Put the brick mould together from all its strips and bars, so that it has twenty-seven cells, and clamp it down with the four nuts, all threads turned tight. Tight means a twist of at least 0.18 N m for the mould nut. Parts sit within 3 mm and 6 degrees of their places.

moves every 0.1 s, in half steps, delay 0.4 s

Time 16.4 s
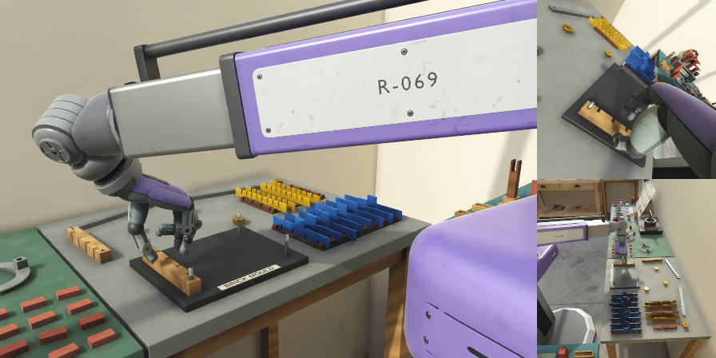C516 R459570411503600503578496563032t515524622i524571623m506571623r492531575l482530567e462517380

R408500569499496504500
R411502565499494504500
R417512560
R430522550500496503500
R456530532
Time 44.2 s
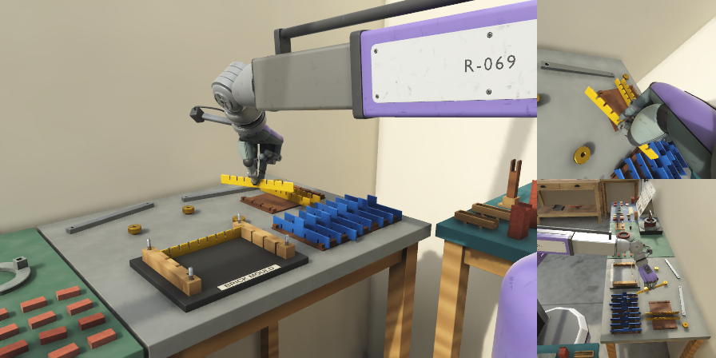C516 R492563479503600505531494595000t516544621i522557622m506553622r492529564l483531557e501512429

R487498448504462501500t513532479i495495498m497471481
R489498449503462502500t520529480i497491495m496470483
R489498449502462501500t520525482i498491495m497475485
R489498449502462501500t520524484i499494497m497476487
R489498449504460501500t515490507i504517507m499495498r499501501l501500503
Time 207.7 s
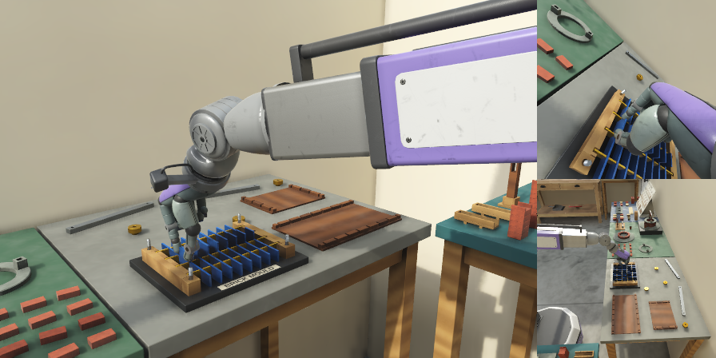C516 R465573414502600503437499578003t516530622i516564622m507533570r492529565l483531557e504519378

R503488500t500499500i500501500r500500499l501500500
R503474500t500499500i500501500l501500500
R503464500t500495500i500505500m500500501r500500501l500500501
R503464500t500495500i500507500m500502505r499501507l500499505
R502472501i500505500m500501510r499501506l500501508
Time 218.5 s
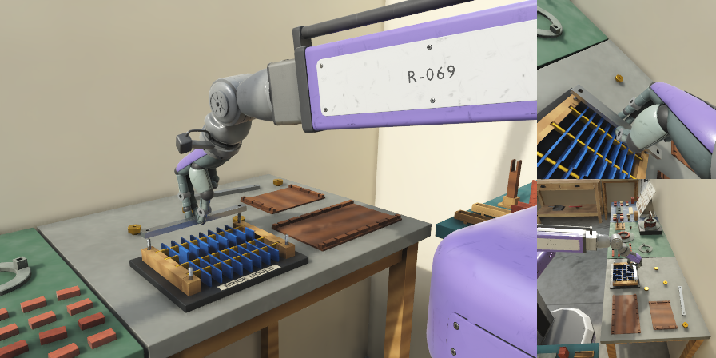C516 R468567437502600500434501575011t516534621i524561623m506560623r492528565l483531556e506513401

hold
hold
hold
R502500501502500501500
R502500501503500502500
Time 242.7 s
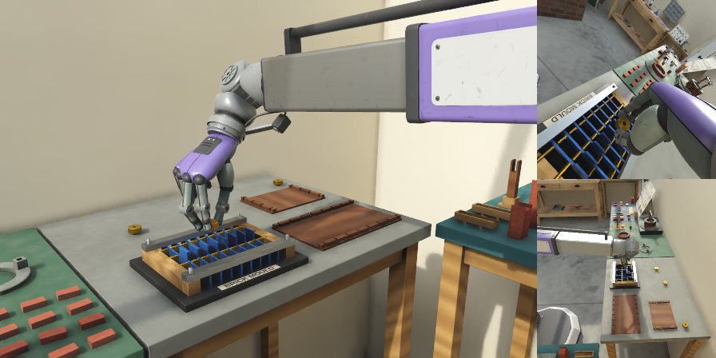C516 R475565421500600500442500418018t515530621i524563623m506563623r492528566l483531557e505512427

R494498445499464502500t502513496m500492497r500500497
R494498448499466502500
R496500452500468500500
R497506468500478500500
R499512482500488500500
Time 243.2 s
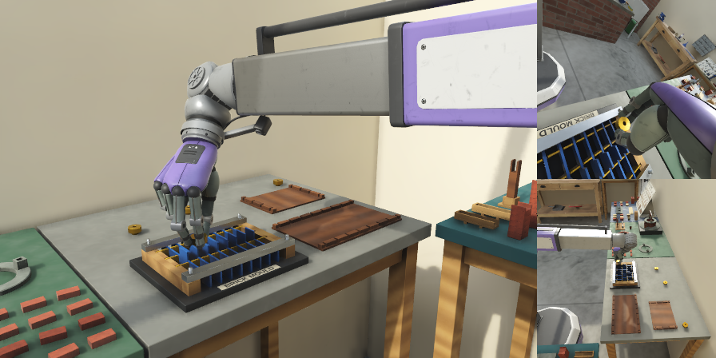C516 R473565406500600500473500404018t515530621i524563623m506563623r492528566l483531557e495512417

R502508491498494499500
R501502496
R501498498
R503498500
hold
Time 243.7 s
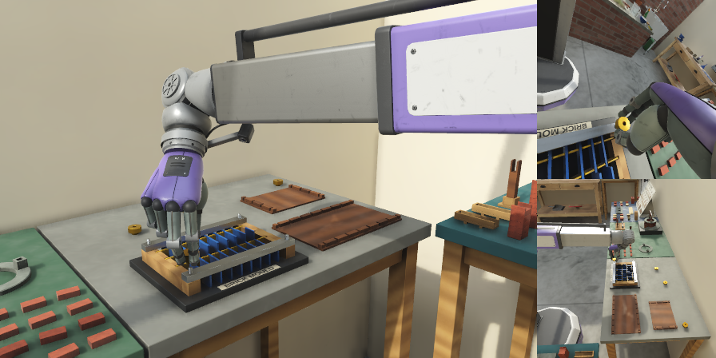C516 R471567397500600500494500400018t516530622i524563623m506563623r492528564l483531557e488513408

hold
R503498500500494500500
R504500501500488500500
R503504500
R504508498
R504508498
R503506500
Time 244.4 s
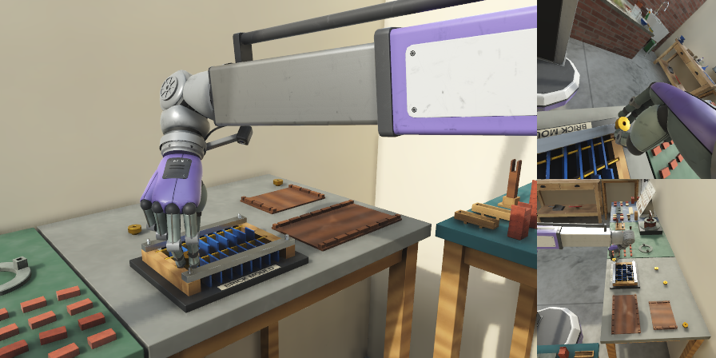C516 R471567397500600499496499400018t516530622i524563623m506563623r492528564l483531557e487514408

hold
hold
hold
R503500500502544501500
R503500500502588501500
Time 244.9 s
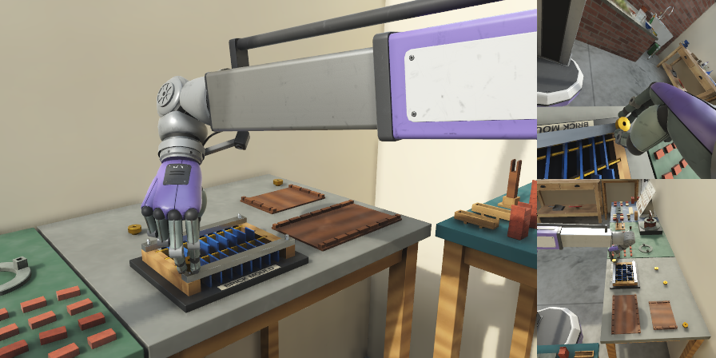C516 R471569397500600499500499400018t516530622i524563623m506563623r492528564l483531557e486516408

R504498501500610500500
R503498500500612500500
R503498500502612501500
R503498500500612503500
R504498501500614503500
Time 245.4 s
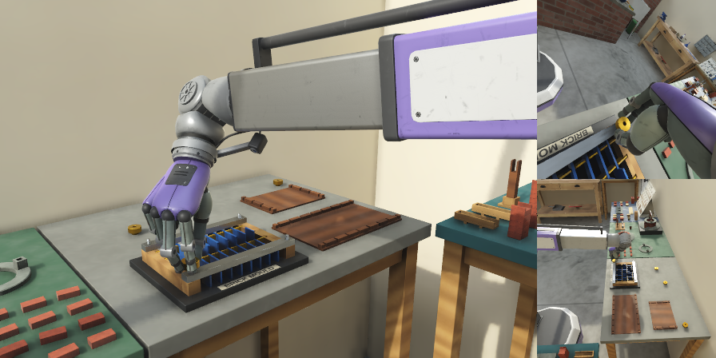C516 R471569397500600500462500408018t515530622i524562623m506563623r492528564l483531557e494516407

R504498501502612501500
R503498500502612501500
R503498500502612501500
R504498501503608500500
R503498500503604500500
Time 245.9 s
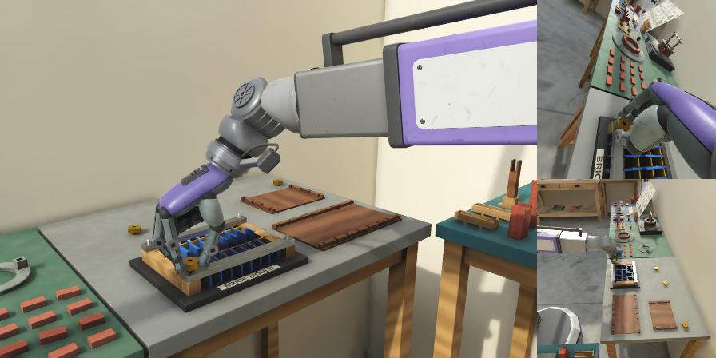C516 R471569397501600499402500483018t515530622i524563623m506563623r492528564l483531557e514515390

R503498500503604500500
R503498500503604500500
R502498501503608500500
R502496501501610498500
R502496501501612498500
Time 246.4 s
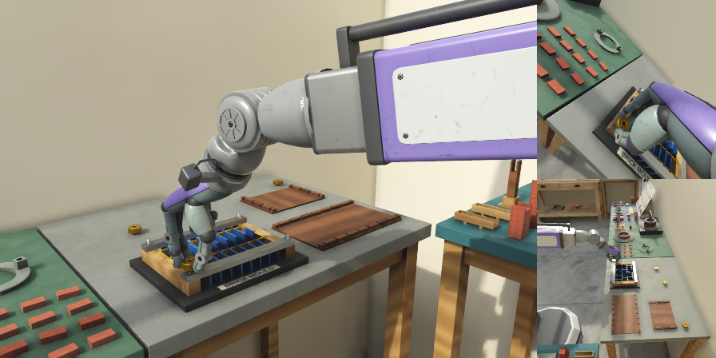C516 R471569397501600499423501564018t516530622i524563623m506563623r492528564l483531557e515515367

R502496501501614498500
R503496502501612498500
R502496501500610497500t500513496i498494499m500493497
R503496500500610497500t500506499i499498500m500497499r500500499l500500501
R503496500500610497500t501500500i500501500m500501500r500500501l501500500
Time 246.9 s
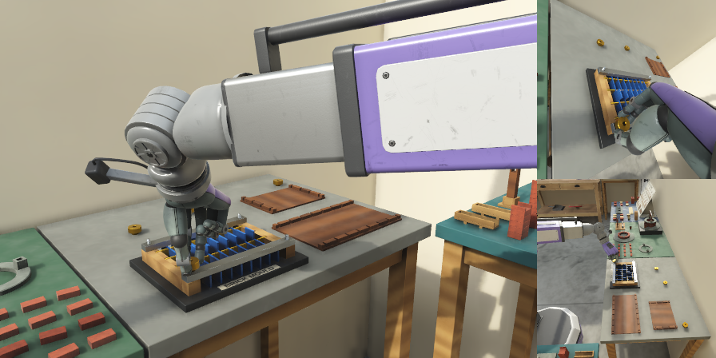C516 R471569397499600499519501598018t516530622i524562623m506563623r492528564l483531557e495515358

R503496500498548499500t501500500r499500500l501500500
R503498500497464498500t501500500i501502500m500501500r500500499l501500500
R504498498498408499500t500499500r500500499l499500500
R503498500500388500500t499498500i500503500m500502500l500500501
R503498500500386500500t499496499i500504500m500504500l500500501
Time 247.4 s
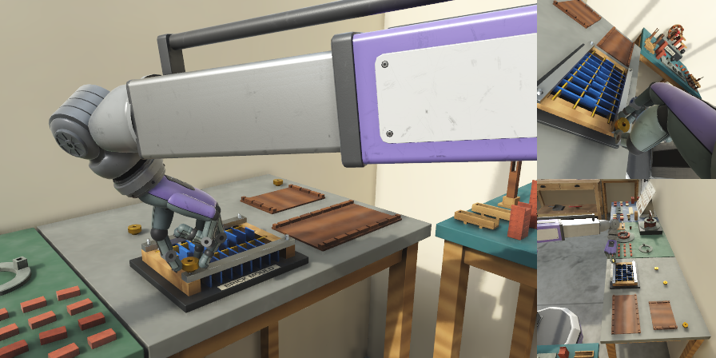C516 R471569397499600501588500547019t515529622i524562623m506563623r492528565l483531557e471516369

R503498500500386500500t500497499i500503500l501500500
R501498498500388503500t500499500i500503500m500503500r500500503l500500505
R501498498500386503500m500502500r499502506
R503498500500388503500i499502500r499502507l499501510
R503496500500390503500r499501505l500500506
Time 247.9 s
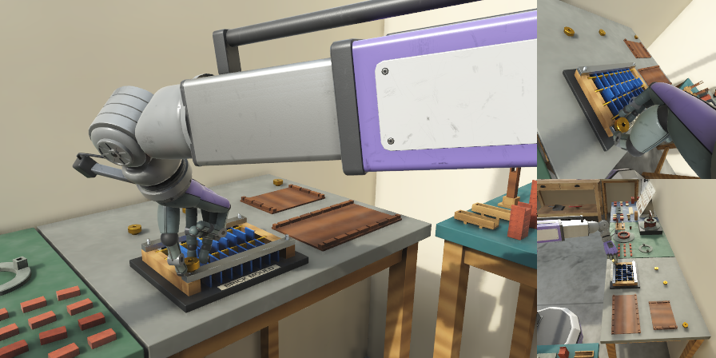C516 R471569397501600499532501595027t516525622i524567623m506567623r492528565l483531557e486515360

R504496501500394503500t499500500r500501503l500500503
R503496502500396503500r500501503l500501502
R503498502500398503500i500501500r500501503l500501503
R500498503499392504500r500501503
R500498503498388503500r500501503l500501502
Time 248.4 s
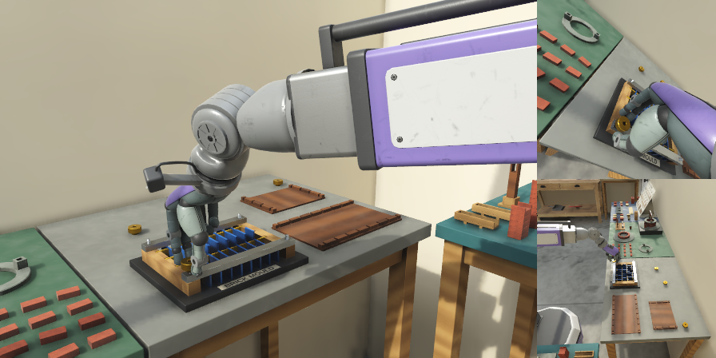C516 R471569397502600499438502578030t516525622i524569623m506570623r491530573l482531565e510515362

R500496503498386503500l500501502
R502496501498386503500l500501503
R502496501498386503500
R500496503499386502500
R500496503499388502500
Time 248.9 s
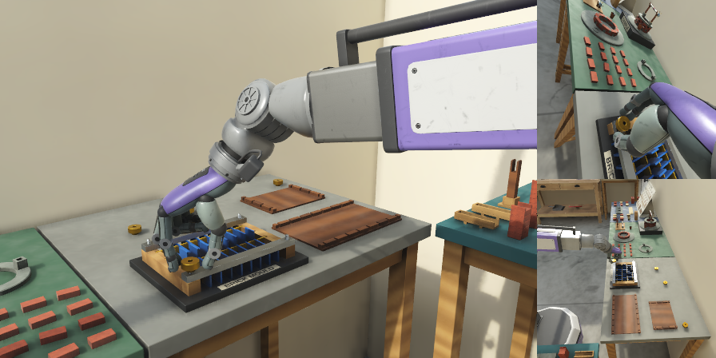C516 R472569397501600500400501496030t515525622i524570623m506570623r492531578l482532568e517515381

R502498501497386500500t500504500i500494500m500497500
R502498501498388499500t500506500i500492500m500495500
R500496500498408499500
R500496500498450499500t500502500i500498500
Rt500506498i500496499m500498499r500499498l501500499
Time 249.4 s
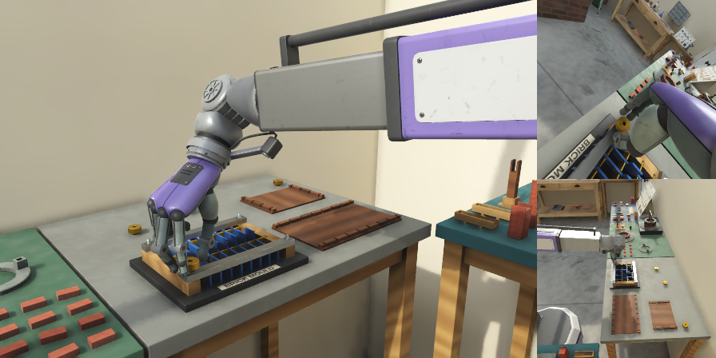C516 R472569397500600501442500419030t515525622i524570623m506570623r492532579l482532570e502515403

Rt501512496i499493499m500496498r500499496l501499496
Rt502515494i499491498m500494497
R501498498500518500500t502514495r500499496l502499496
R501498498500560500500t501509497i499492498m500496499r500499496l502500496
R503496500500594500500r500499496l501500496
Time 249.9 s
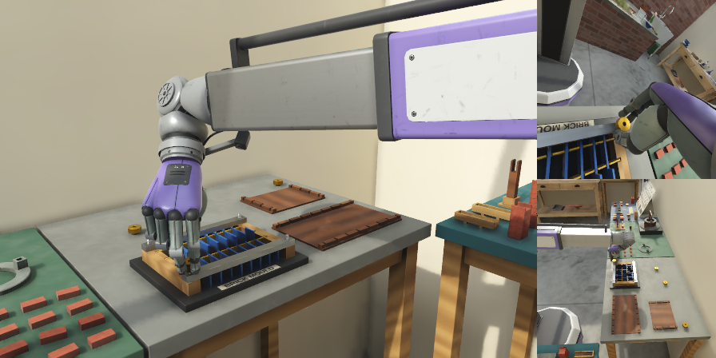C516 R472569397500600500499500400020t515530622i524564623m506565623r492531578l482532570e486516408

R503496500500610503500t501511497r500499496l501499496
R503498500500612503500t502512496i498492498m500495498r500499496l500499496
R503498500502612501500t502514495i498492498m500494498r500499496l500500496
R503498500500612500500t502515495i498491498r500499496l500500497
R503496500502610501500r500499496
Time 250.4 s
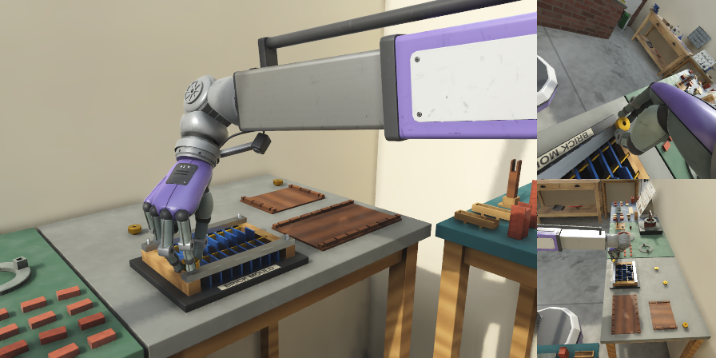C516 R471569397501600500454500411018t515530622i525563623m506564622r492530572l483531563e496516407

R503498500502610501500r500500496l500500498
R502498501502610501500
R502498501503608500500
R502498501503606500500r500500497
R500498500503602500500
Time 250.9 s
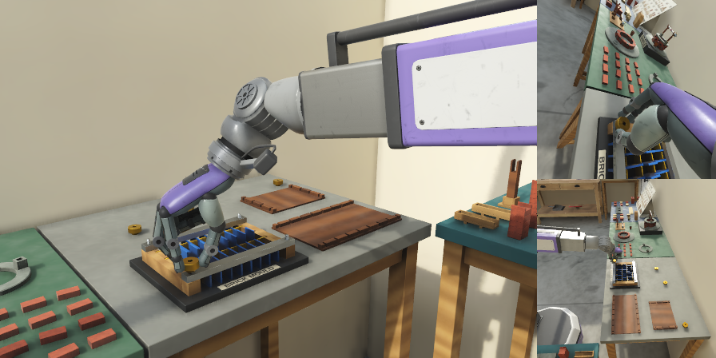C516 R472569397501600499400500491018t515531622i524563623m506564622r492528567l483530558e515515388

R502498501500604500500
R502498501500608500500
R502498501501610498500
R502498501501612498500
R503498502501612498500
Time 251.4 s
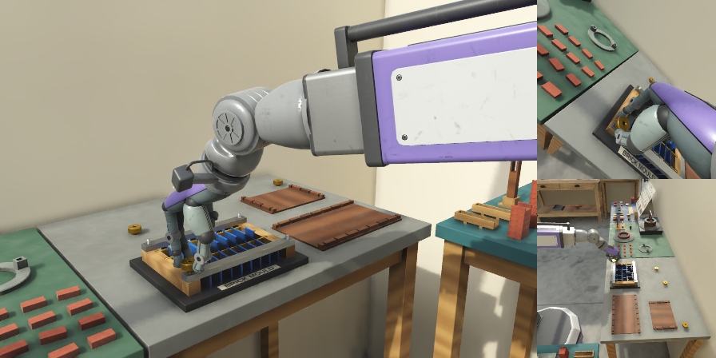C516 R471569397500600499428501569018t515531622i525563623m506564622r492529564l483531556e514515366

R503498502500612497500t504515495
R503498502500614497500
R503498502500614497500t502511497i498494499m500496499r500500499
R504498501497612498500t500503499i500498500m500499500r500500499
R503498500497590498500t499500500i500501500m500501500r499500500
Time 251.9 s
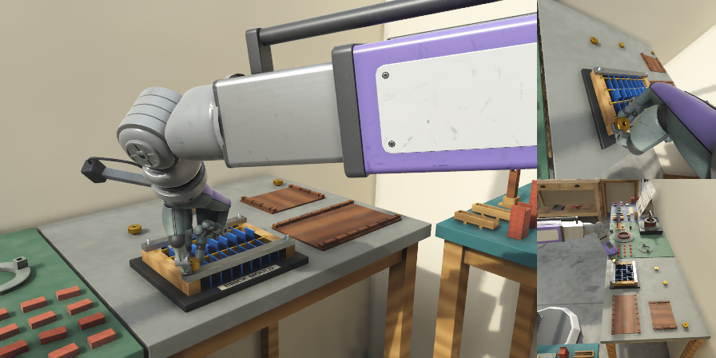C516 R471569397499600500517501599018t514530622i524562623m506564622r492529564l483531556e493515358

R503498500497514498500t499500500i501502500r499500500
R503498500498436499500t500499500i500502500m500501500r500500499
R504498498498396499500i500502500m500501500r501500500
R504498498500388500500t499497500i500504500m500503500
R504498498500388500500t499496499i500504500m500503500
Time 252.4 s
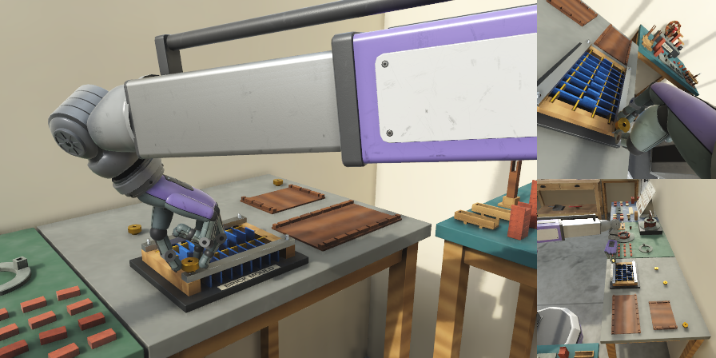C516 R471569397499600500591500541020t515529622i524562623m506565623r492528564l483531556e471516370

R504498498500386500500i500503500
R501498498500386500500t500499500i500503500m500502500r499500503l500499504
R503498500500386503500r499501509l500500508
R503498500500390503500l500500508
R504496501500394503500i499501499m500501500l500502508
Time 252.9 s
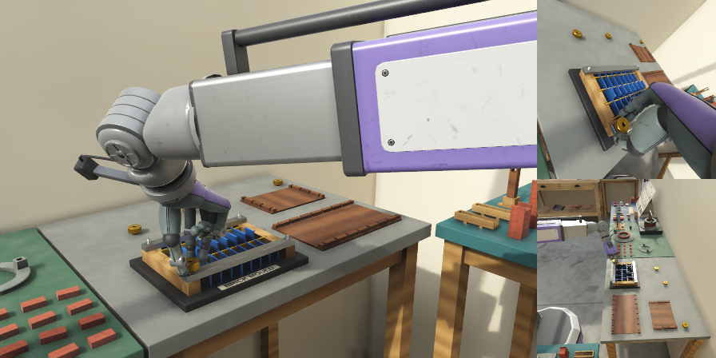C516 R471569397501600499524500597028t514525622i525567623m506568623r493528564l483531556e488515359

R504496501500394503500i499501500r499501503
R503498502499396504500r499501503l500501505
R502498501498394503500r500501503
R500498503499392502500r500501502l500501502
R500496503498388503500r500501501l500501502
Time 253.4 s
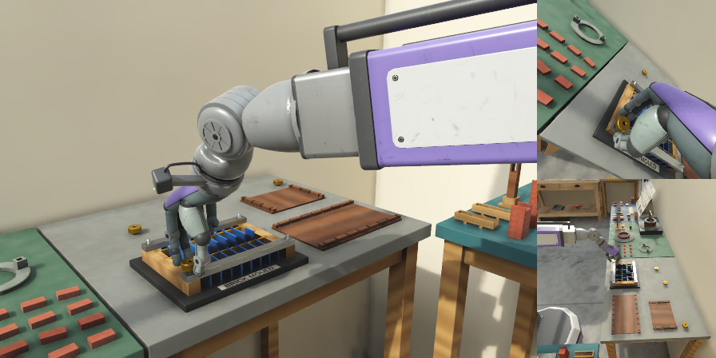C516 R471569397502600500433501574030t514524622i524569623m506570623r492530574l483531566e511515363

R500496503498386503500
R502496501498386503500
R502496501499388502500
R502496501499388502500
R500496503497386500500t501502500i500495500m500499500
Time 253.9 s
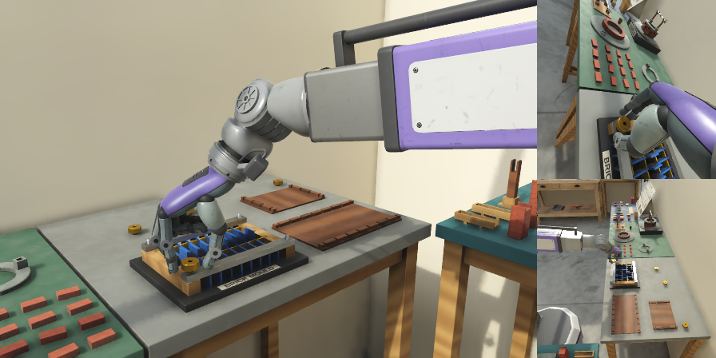C516 R472569397501600500401501487031t514524622i524570623m506570623r491531578l482532569e516515383

R502496501497386500500t501505500i500492499m500496500
R502496501497390500500t500505500m500495500
R502496501497424500500t500505500m500495500
R500496500498466499500t500502500i500501500m500498500
R502496501498492499500t500505498i499497499m500499499r500499499
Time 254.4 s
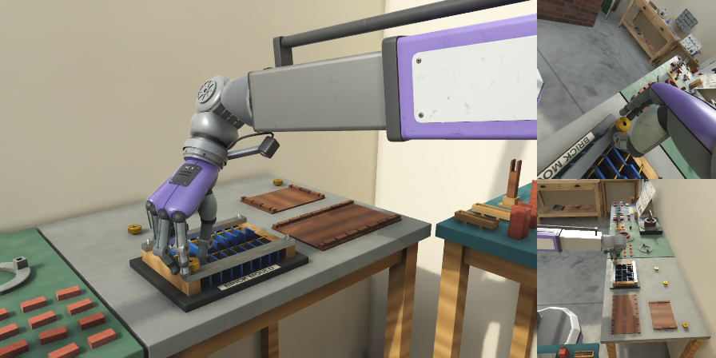C516 R471569397500600501457501410028t515525622i524568623m506569623r491532578l482532570e500516404

Rt501510496i499494499m500496498r500499496l501499497
R501498498500502500500l502499496
R501498498500536500500i499493499r500499496
R501498498500578500500t500509498r500499496l502500496
R503496500499604502500r500499496l501499496
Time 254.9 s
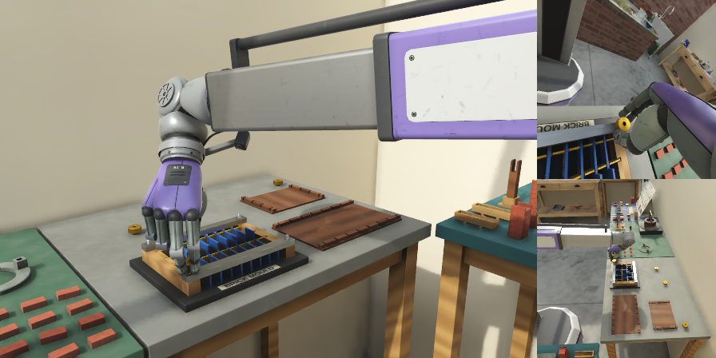C516 R471569397500600500500500400021t515529622i524565623m506565623r491532578l482532570e486516408

R503496500500610503500t501511497i499493499m500496499r500499496l501499496
R503498500502612501500t502512496i499493498m500495498r500499496l500499496
R503498500500612500500t502514495i499492498m499494498r500499496
R503498500500610500500r500499496l500500498
R503498500502610501500r500499496l501501498
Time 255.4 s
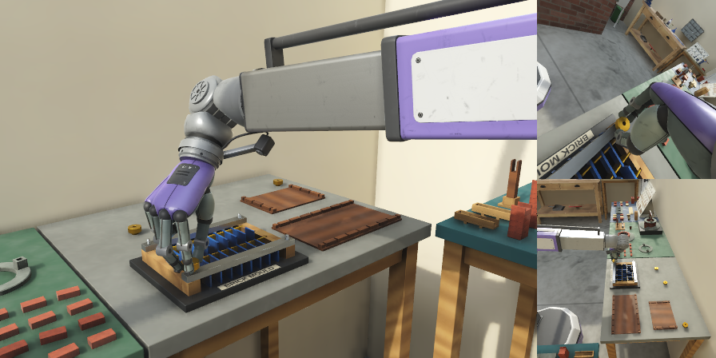C516 R471569397500600500456500410019t515530622i524563623m506564622r492530573l484531564e498516406

R503498500502610501500i498492498r500500496
R503498500503612500500
R502498501503608500500
R502498501503604500500t502512496r500500497l500500499
R502498501503602500500
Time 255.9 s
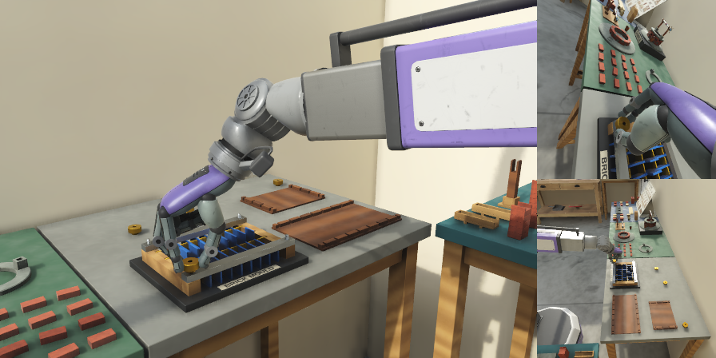C516 R472569397500600499400500499018t515531621i524563623m506564622r492528567l484530558e516515387

R502498501503606500500
R502498501501608498500
R502498501501610498500
R502498501501612498500
R503498502501612498500
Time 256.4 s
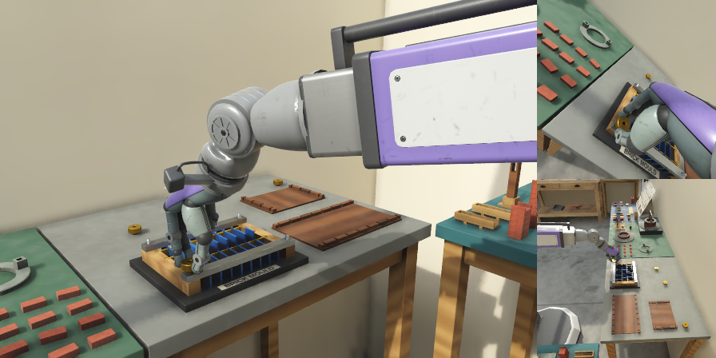C516 R471569397500600499441501580018t515531621i524563623m506564622r492528565l483531556e513515365

R503498502501612498500
R503496502500612500500
R502498501498612499500t501507498i499496499m500498499
R503498502498614499500t500501500i500501500m500501500r500500501
R503498500498564499500t500499500r500500501
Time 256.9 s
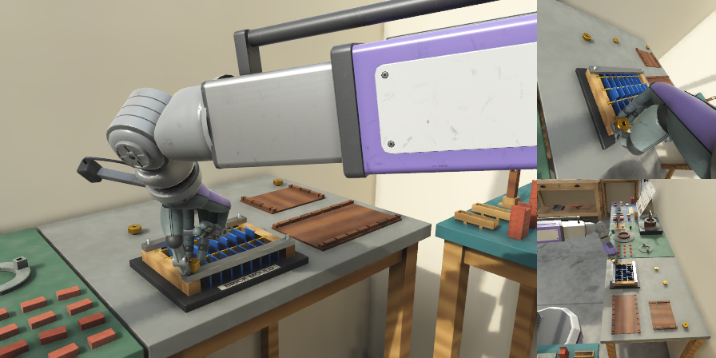C516 R471569397500600500534500594018t515530622i524563623m506563622r492528565l483531556e491515358

R503498500498478499500i500502500m500501500r500500499
R504498498498416499500t500499500i500502500r500500499
R504498498498392499500i500502500m500501500
R503498500497386500500t500497499i500503500m500503500
R503498500499386502500
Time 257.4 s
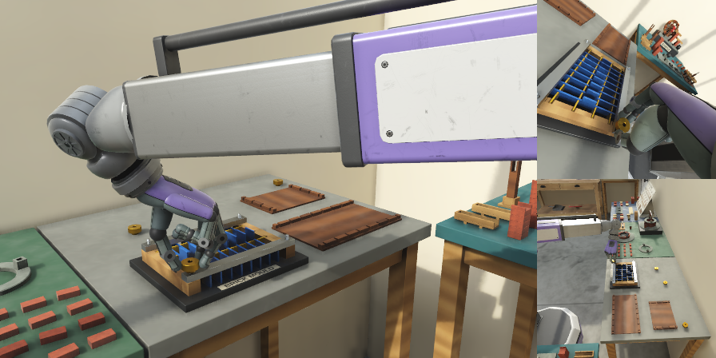C516 R471569397500600501590500544021t515528622i524564623m506565622r492528566l483531556e470516370

R503498500500386503500t500498500i500503500r500500503l500499503
R501498498500388503500i500503500m500502500r499501506l499500508
R503498500500388503500l499500507
R503498500500390503500l499502510
R502498501500394503500r500501503
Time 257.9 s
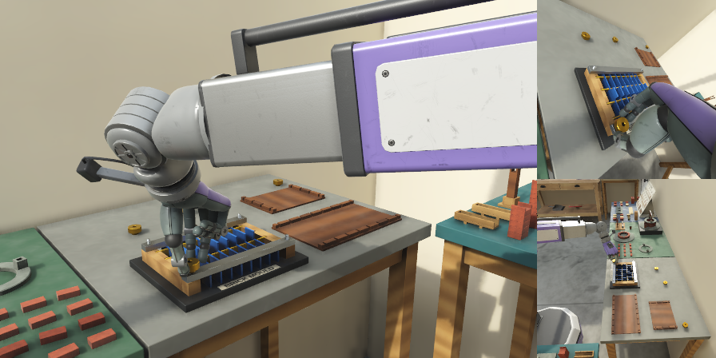C516 R471569397501600499526501597026t515526621i523567623m506567622r492528565l483531556e490515359

R502496501499396504500m501501500r500501503
R503496502499396504500r500501503l501501503
R502496504499392504500r500501503l501501502
R500496503499390504500r500501503l501501502
R500496503498388503500
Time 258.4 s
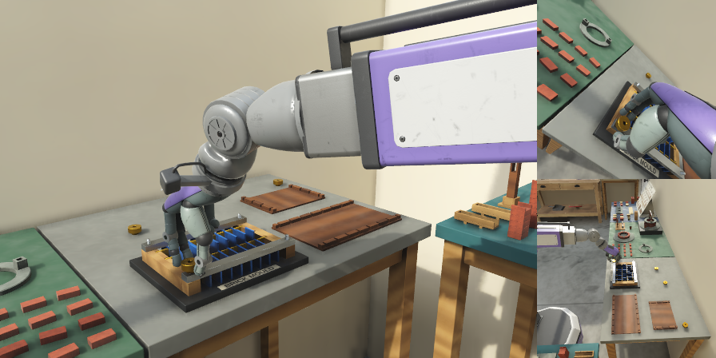C516 R471570397502600500428502569030t515525622i524570623m506569622r492530574l482531567e512515364

R500496503498388503500
R500496503498386503500l500500501
R500496503498386503500
R500496503499386502500
R500496503497388500500t500502500m500499500
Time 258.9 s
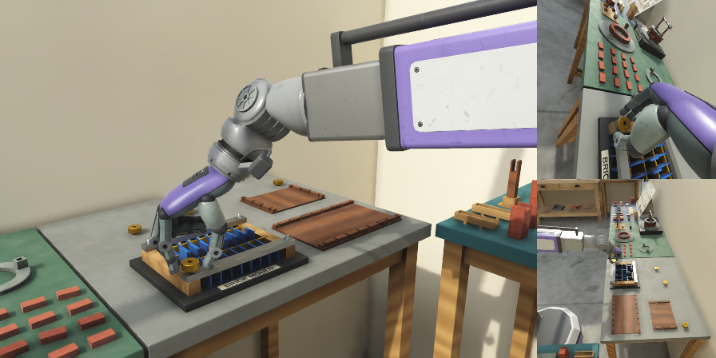C516 R472570397501600501400501490030t515525622i524570623m507570622r492531578l482532570e516515385

R502496501497386500500t500505500i500497500m500497500
R502496501497400500500
R500496500497442500500t500504500m500497500
Rt500499500i500497500m500497500
R502498501500496500500m500497501
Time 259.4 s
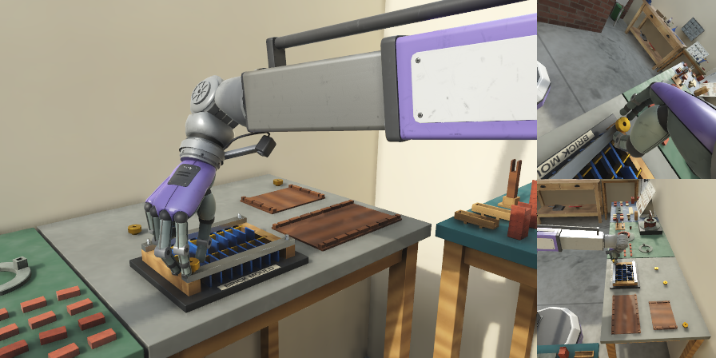C516 R472570397500600501455501411030t515525622i524570623m507570622r492532578l482532571e498516405

Ri500497501m500497501
Rt500501500i500501500m500501500
Rt500507499i500499500m500498499r500499498l501500499
Rt501512497i499496499m499496498r500499496l501499496
R503498500500514500500t501512497i499495499m499494498l502499496
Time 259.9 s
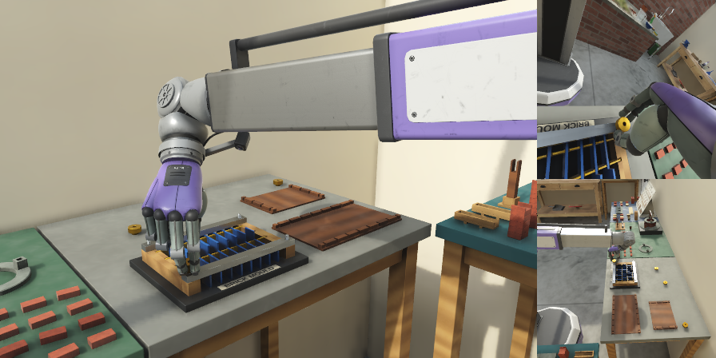C516 R471569397500600500500500400023t515528622i524565623m507565623r492532578l482532571e486516408

R501498498500552500500i499494499m500493498r500499496l502499496
R504498498500590500500m500494498r500499496l502500496
R504496498500608503500t501511496r500499496l501499496
R503498500500612503500t501513496i499494499m500493498r500499496l501499496
R503498500502612501500t501515495i499494498r500499496l501499496
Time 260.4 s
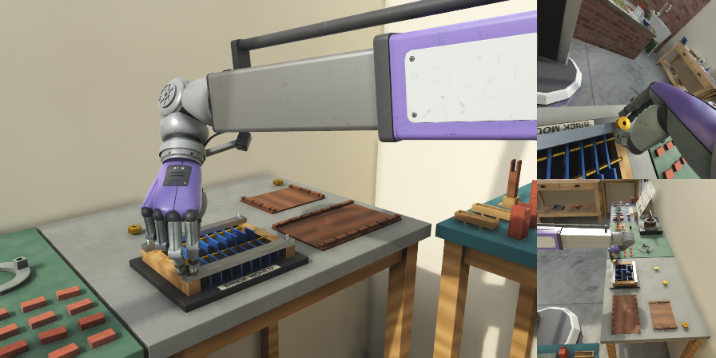C516 R471570397500600500497500400019t515531622i523565623m506565623r492531575l482531567e487516408

R503498500500610500500i499493498m500493497r500499496
R503498500502610501500r500499496
R503498500502612501500t502515495r500499496l500501499
R503498500502612501500r500500496l500501499
R502498501502610501500
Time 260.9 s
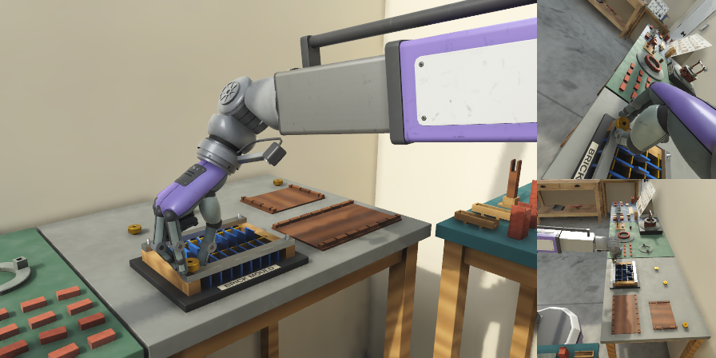C516 R471570397501600500414501449018t515531622i523564623m507564623r492529570l484530560e509516398

R502498501503606500500r500500497l500501499
R500498500503604500500
R500498500503604500500
R502498501503604500500r499501498
R502498501501610498500
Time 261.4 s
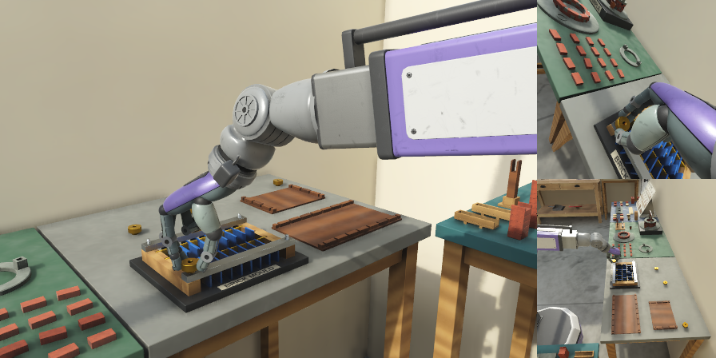C516 R472570397500600499410501544018t515531622i524564623m507564622r492528566l483531558e517515375

R503498502501612498500
R503498502501614498500
R503498502501612498500
R503498502500614497500
R503496502498614499500t502512496i499496499m499494498r500500499
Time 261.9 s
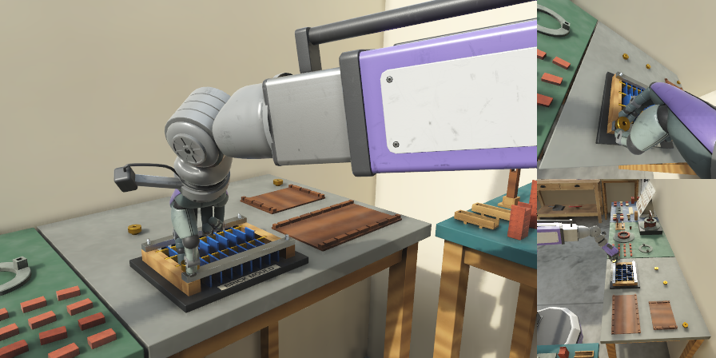C516 R471570397500600499483501599018t515531622i524564623m507564622r492529564l483531556e504515359

R503498502497612498500t501505499i500499500m500498500
R504498501497604498500t501500500i500501500m500501500r499500500
R503498500498532496500t500499500r499500500
R504498498497448498500i500502500m500501500r500500499
R505498496498402499500t500499500i500502500m500501500r500500499
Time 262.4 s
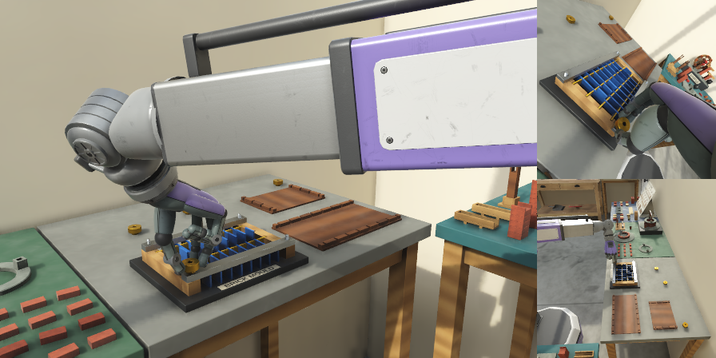C516 R471570397498600501574501568018t515530622i523563622m506564622r492529564l483531556e479516362

R504498498500390500500t500498500i500503500m500503500
R503498500500388500500t500498499i500503500
R503498500500388500500
R504498498500386500500t500498500i500502500m500502500r500500503l500500502
R504498498499388502500t500499500i500502500l500499506
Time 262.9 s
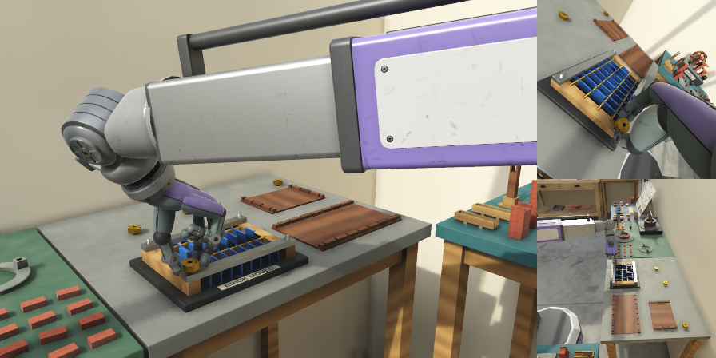C516 R471570397500600500570500571023t515527622i523565623m507566623r492529565l483531557e477516364

R504498498499390502500r500502509l500500510
R503498500500390503500l500500505
R504498501500394503500r500501505l500502508
R503498502499398502500i500501500r499501503
R503498502498396503500r499501503l500501505
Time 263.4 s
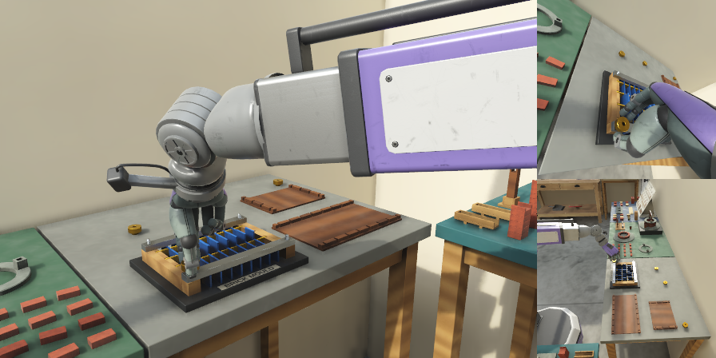C516 R471570397501600499469501595029t515525622i523569623m507570623r492529568l483531560e502515359

R500498503498392503500r500501502
R500496503498388503500r500500501
R500496500498386503500
R502496501496386502500l500501501
R502496501497388500500
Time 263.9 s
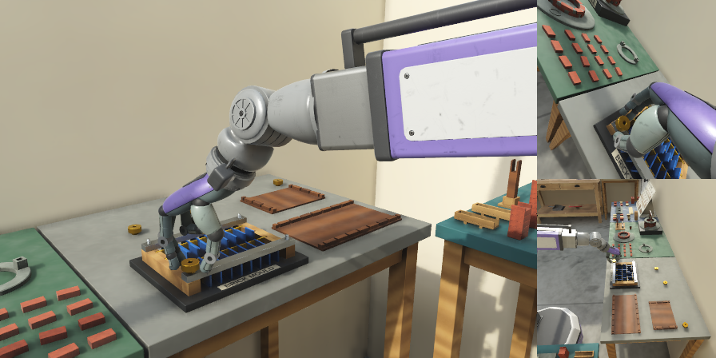C516 R472570397501600501405501531030t515525622i523570623m507570623r491531577l482532569e517515373

R502496501497388500500
R500496500497388500500i500502500
R500496500497386500500t500503500i500499500m500497500
R502496501497388500500t500504500i500495500m500495500
R502496501496416499500i500492500
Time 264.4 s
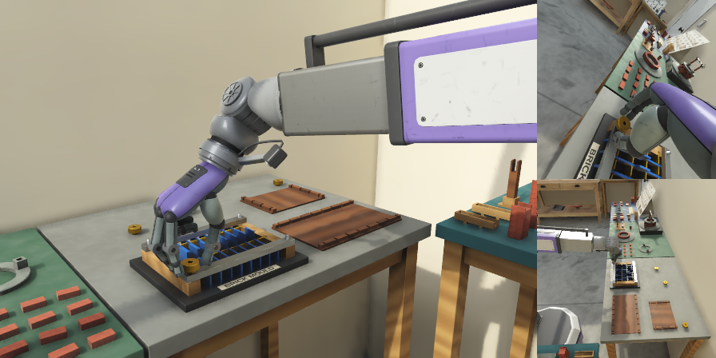C516 R472570397500600501423501437030t515525622i523570623m507570623r491531578l482532570e510516397

R500496500496458499500t500504500i500497500m500495500
Ri500497500m499500500
R503496500t500499500i500501500m499500500
Rt500505499i500498500m500497499r500500498l501500500
R503496500500528500500t501511497i499495499m500494498r500499496l501499496
